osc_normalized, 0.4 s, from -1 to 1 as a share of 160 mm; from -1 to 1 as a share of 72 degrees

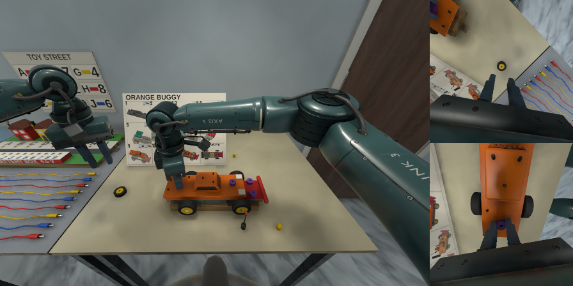R 405 110 89, 0 0 -100, -95 -30 0, 19. L 419 320 159, 0 0 -100, -44 90 0, 27. Base. Head 0 35. Camera 117 0 433, 82 0 -57, 0 -100 0

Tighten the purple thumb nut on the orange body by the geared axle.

[0.000, 0.000, 0.000, 0.000, 0.000, 0.003, 0.39, 0.000, 0.000, 0.000, 0.000, 0.000, 0.000, 0.52, 0.000, 0.000, 0.000, 0.000, 0.000]
